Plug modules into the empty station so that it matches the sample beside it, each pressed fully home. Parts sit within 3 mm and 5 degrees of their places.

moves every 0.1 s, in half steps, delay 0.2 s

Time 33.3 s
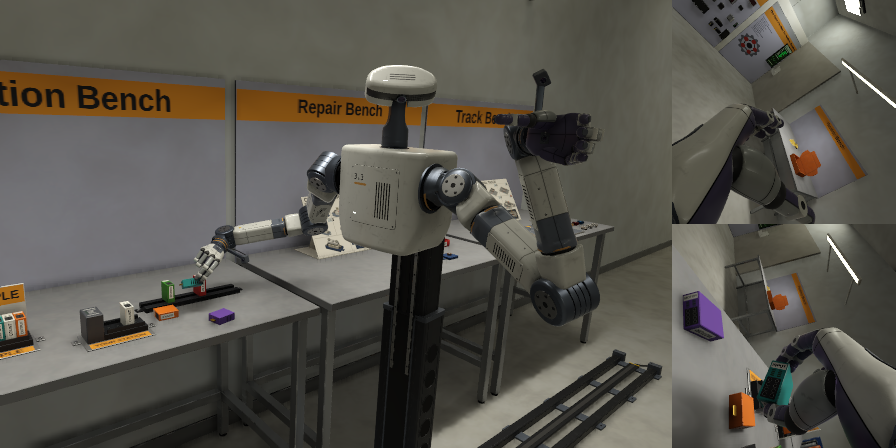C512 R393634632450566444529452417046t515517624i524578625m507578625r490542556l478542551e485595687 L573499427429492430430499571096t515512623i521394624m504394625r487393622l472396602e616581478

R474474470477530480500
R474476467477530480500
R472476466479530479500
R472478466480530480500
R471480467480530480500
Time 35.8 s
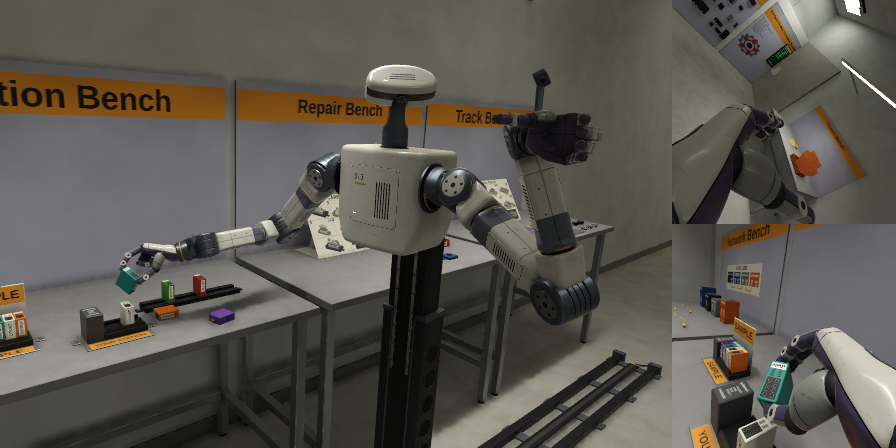C512 R357620591445570454417452526046t515517624i524578625m507578625r490542556l478542551e458600670 L573499427429492430430499571096t515512623i521394624m504394625r487393622l472396602e616581479

R479510473480530480500
R479514476482530479500
R480516477480530477500
R483520480480530477500
R487522482479530479500
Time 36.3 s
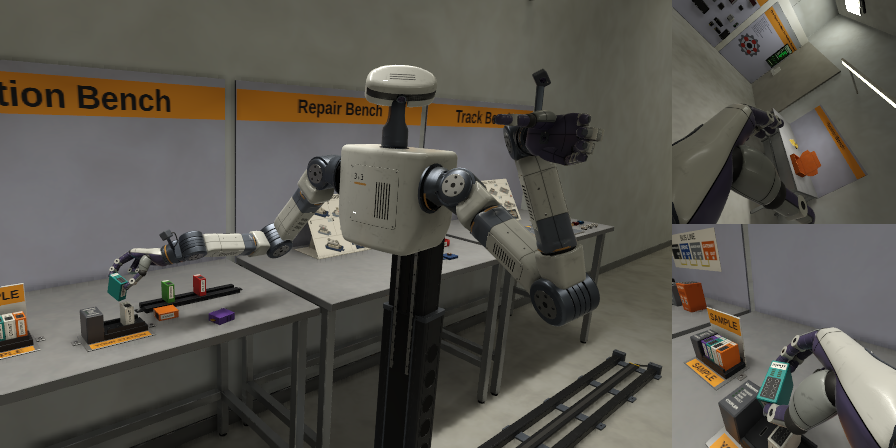C512 R352623586446572456419471552046t515517624i524578625m507578625r490542556l478542551e454607657 L573499427429493430430499571096t515512623i521394624m504394625r487393622l472396602e616581478

R489524488480530480500
R493532492481526482500
R499544498485522483500e504512462
R504554502489516488500e510510478
R507552505e512510492
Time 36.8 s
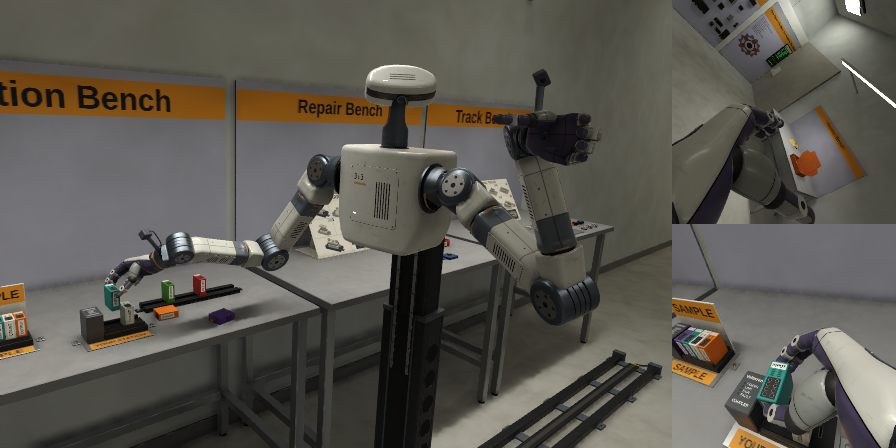C512 R349631582448574456433497574046t515517624i524578625m507578625r490542556l478542551e453613639 L573499427429493430430499571096t515512623i521394624m504394625r487393622l472396602e616581479

R507540505
R504520505
R501504502500500500500
hold
hold
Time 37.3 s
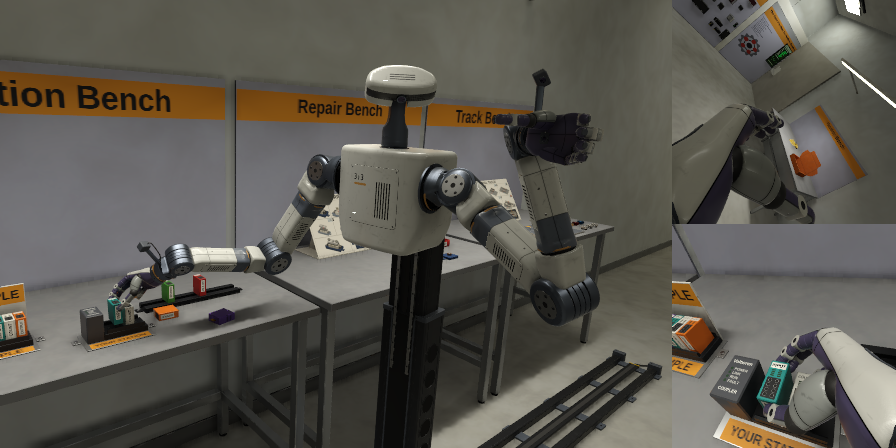C512 R351639583449574457435500576046t515517624i524578625m507578625r490542556l478542551e455615638 L573499427429492430430499571096t515512623i521394624m504394625r487393622l472396602e616581478

R504500505498500501500
R509502511497502503500
R509506511497502503500
R504510505
R500514500
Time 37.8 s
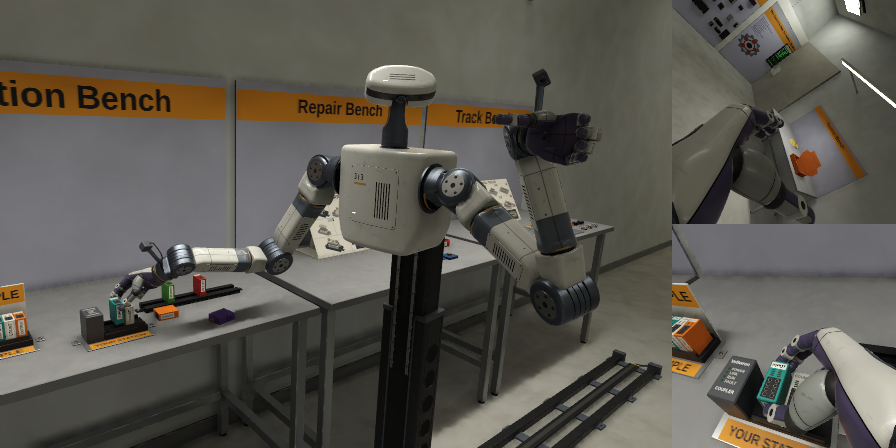C512 R352639585447573456436500577046t515517624i524578625m507578625r490542556l478542551e457616639 L573499427429492430430499571096t515512623i521394624m504394625r487393622l472396602e616581478

R499516498
R500516500501498502500
R501516502
R501522502501498502500
R500528500503496500500
